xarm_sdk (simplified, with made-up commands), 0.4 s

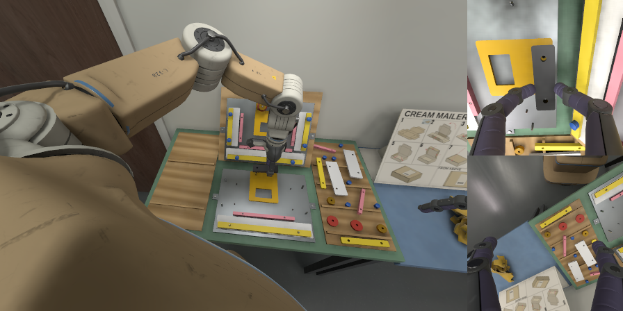R 416 -223 294, 0 0 -100, 0 100 0, 126, tips 0 -74 146, 0 74 147. L 444 191 78, 1 0 -100, 82 57 1, 23, tips 0 20 146, 0 -20 146. Base. Head 40 52. Camera 76 48 630, 47 40 -79, 64 -77 0
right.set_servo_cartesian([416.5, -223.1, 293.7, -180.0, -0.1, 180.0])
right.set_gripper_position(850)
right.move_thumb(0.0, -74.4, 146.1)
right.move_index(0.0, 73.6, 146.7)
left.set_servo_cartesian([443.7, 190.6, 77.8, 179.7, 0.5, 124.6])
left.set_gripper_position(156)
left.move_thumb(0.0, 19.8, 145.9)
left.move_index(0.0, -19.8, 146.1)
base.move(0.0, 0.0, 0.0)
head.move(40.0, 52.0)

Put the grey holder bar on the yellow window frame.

right.set_servo_cartesian([416.7, -224.0, 293.4, -179.9, -0.1, 180.0])
left.set_servo_cartesian([444.1, 189.2, 71.3, 179.7, -3.9, 123.8])
left.set_gripper_position(56)
left.move_thumb(0.0, 11.1, 143.0)
left.move_index(0.0, -7.0, 141.6)
base.move(0.1, 0.0, 0.0)
